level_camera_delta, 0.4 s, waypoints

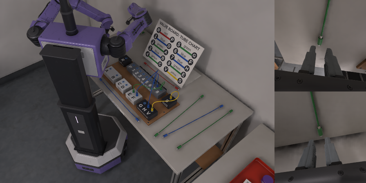R 22 1163 1692, 31 92 23, -59 0 81, 23. L -298 1163 1456, -31 92 -23, 59 0 -81, 23. Base. Camera 2045, -1 76 65, 100 2 0

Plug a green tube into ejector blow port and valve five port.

R497546500501497499500 L496547500500501500500 B500500500
